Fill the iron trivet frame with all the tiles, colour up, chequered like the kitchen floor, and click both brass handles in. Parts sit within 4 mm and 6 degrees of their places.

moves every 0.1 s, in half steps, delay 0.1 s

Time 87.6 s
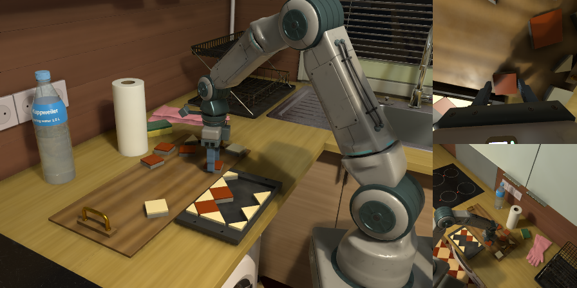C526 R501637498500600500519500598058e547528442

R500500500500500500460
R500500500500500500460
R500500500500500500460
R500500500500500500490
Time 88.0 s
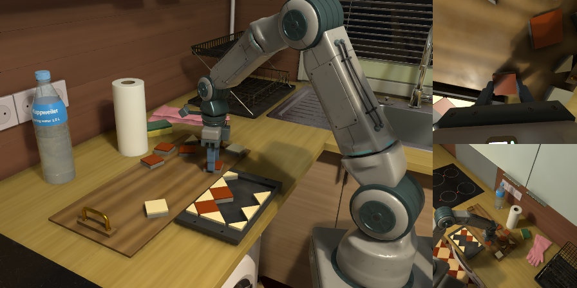C526 R501637498500600500519500598049e547528442

R500500500500500500490
R500500500500500500490
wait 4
R500486500
R502470497500498500500
R508462484500492500500
R516462465500486500500
R524466439500482500500
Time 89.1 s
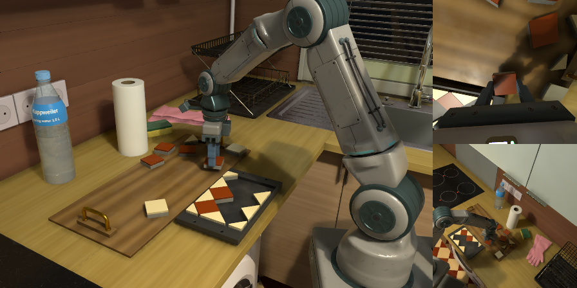C526 R501632496500600500516500599049e549526440

R533472419500478500500
R541482407500476500500
R544490404500478500500
R543496401498478499500
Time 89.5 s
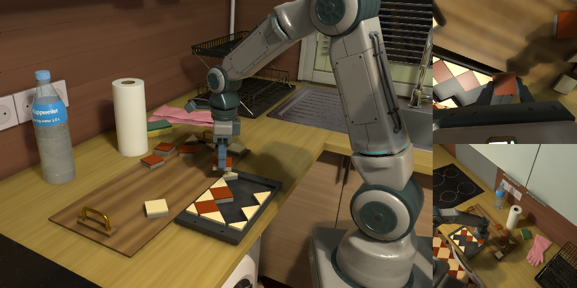C526 R507627484499600501503499600049e560519429

R543500401498478499500
R541508404500478500500
R538514412500476500500
R529518435498478499500
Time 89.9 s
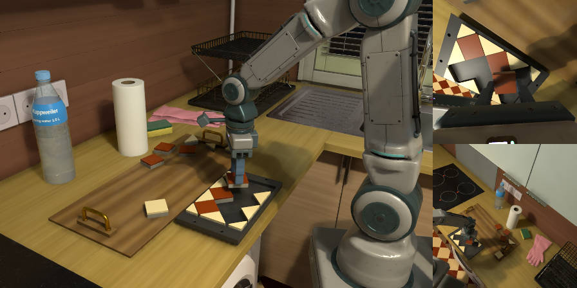C526 R516627463499600501487499599049e572514418

R519518457498482499500
R509514480498488499500
R504508491500492500500
hold
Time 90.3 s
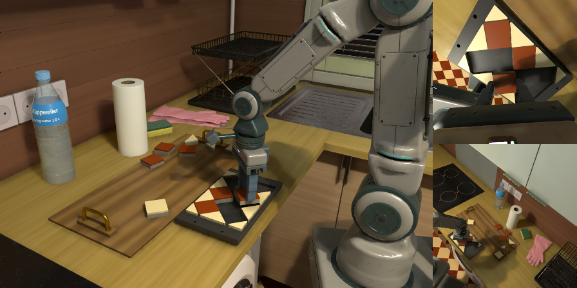C526 R522630451500600500473500596049e577513415

hold
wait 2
R497500501500502500500
R497502501
R497508501
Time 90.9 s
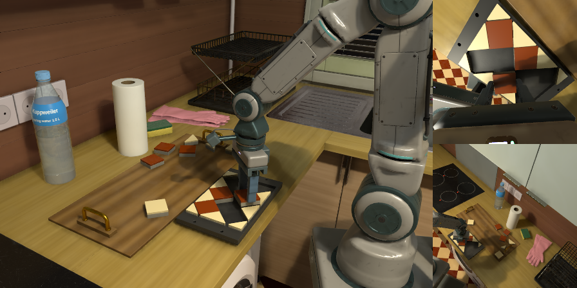C526 R522631450499600500471499596049e577513415

R500510500
R500512500
R500510500
R501510498
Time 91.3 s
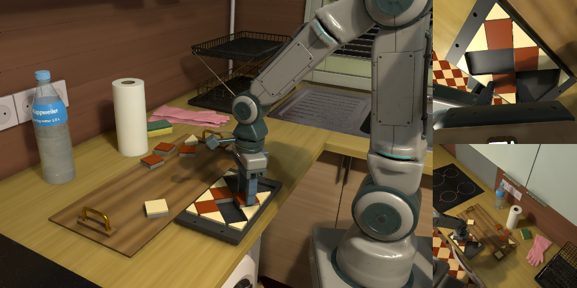C526 R521633450500600500471500596049e575514416

R504508498
R504506498
hold
hold
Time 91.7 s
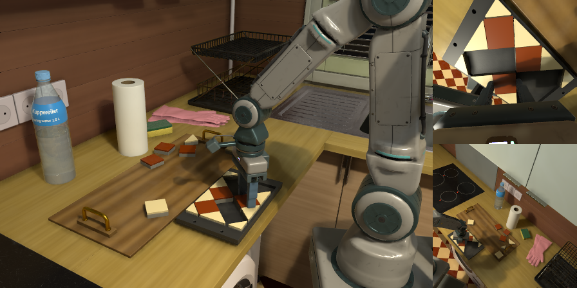C526 R522635450499600500471499596049e574514416

hold
R500500500500500500510
R500500500500500500506
hold
hold
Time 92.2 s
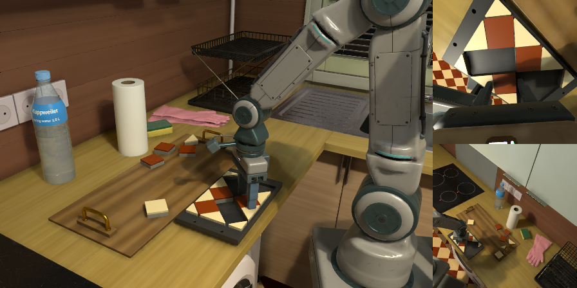C526 R522635450499600500471500596055e574514416

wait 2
R500490500
R498478503500498500500
R491474520500492500500
R482478544500484500485
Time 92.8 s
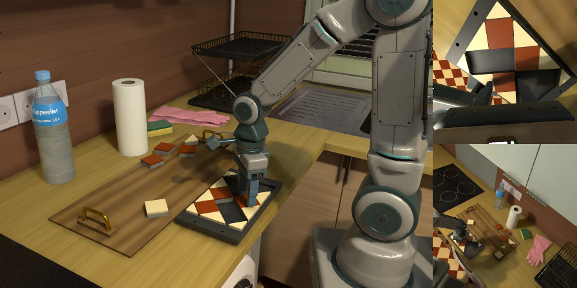C526 R522633450499600500471499596055e575514415

R470484569500478500500
R463488586500476500500
R459490596500474500500
R458492602500474500500
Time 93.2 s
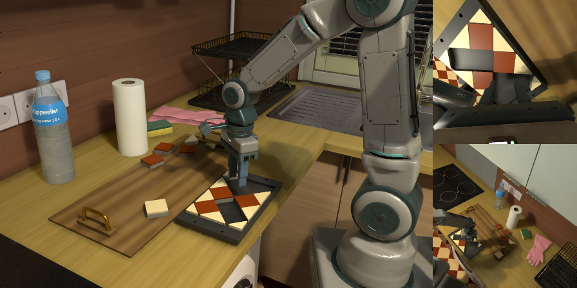C526 R515629465500600500456500590040e570515420

R456496603500474500500
R456498603500474500500
R456498603502474501500
R456498603502474501500
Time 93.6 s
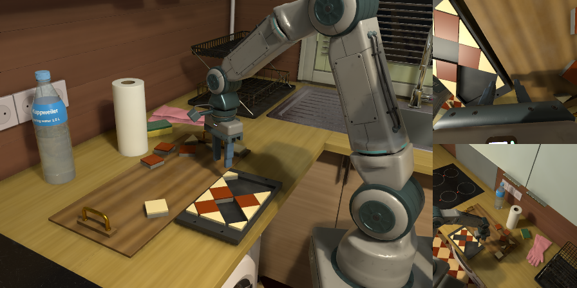C526 R506628487500600500439500579040e558520432

R456500603502474501500
R456504603502474501500
R456504601500474500500
R456504601500474500500
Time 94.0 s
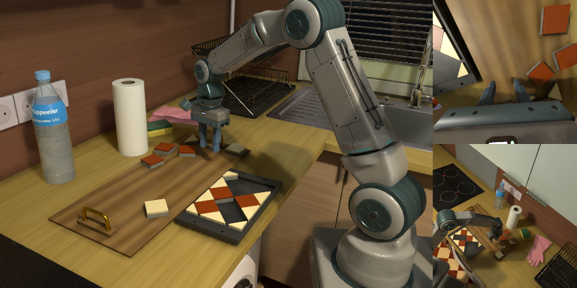C526 R497628509500600500425500566040e549529446

R456506603502474501500
R458510602502474501500
R463512591502474501500
R467514577502474501500
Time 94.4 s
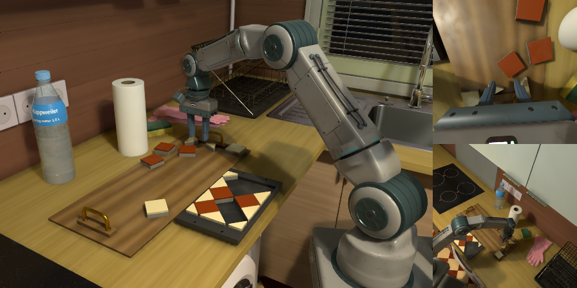C526 R488629530500600500414500551040e541543462

R476512554502476501500
R485510536502480501500
R493506517
R497502505
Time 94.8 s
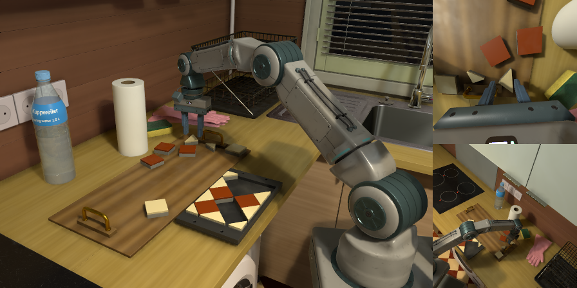C526 R483632540500600501407500536040e537556472

R498500499500500500500
hold
hold
R501512498
R501522498500498500500
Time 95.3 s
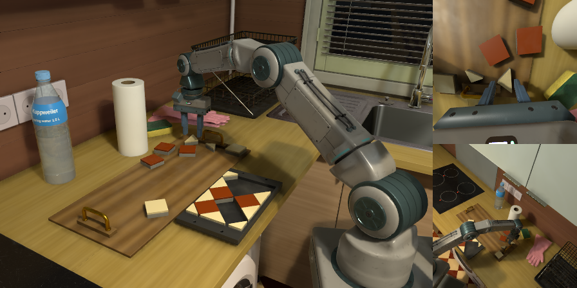C526 R483632540500600501407500536040e537557472

R501524498
R500516500
R500510500
hold
